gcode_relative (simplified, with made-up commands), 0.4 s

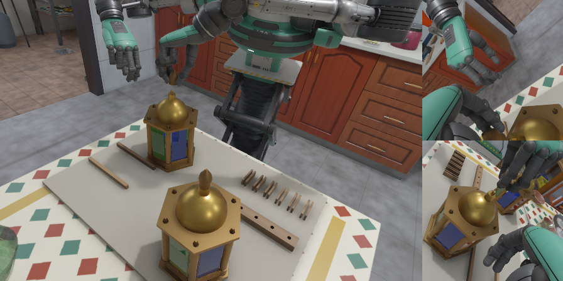R 484 -272 220, 5 -1 -100, 49 87 1, 30, tips 15 24 124, 24 69 125, 7 69 125, -10 41 65, -21 39 59. L 511 -108 259, 22 -6 -97, 2 100 -6, 11, tips 15 -33 124, 24 -59 126, 6 -60 125, -10 -43 56, -22 -41 51. Base. Camera 1015 194 515, -75 -28 -60, -41 91 10

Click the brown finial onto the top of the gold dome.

T1 G91 G1 X0.0 Y0.0 Z0.0 A0.0 B0.0 C0.0 S30.0
T2 G91 G1 X-0.3 Y-1.0 Z-1.4 A-0.2 B0.7 C0.0 S0.0
T2 M100 (thumb) -0.1 3.2 1.0
T2 M100 (index) -0.1 -2.8 0.7
T2 M100 (middle) 1.0 -1.1 0.1
T2 M100 (ring) 0.4 0.7 2.8
T2 M100 (little) 0.6 1.0 2.7
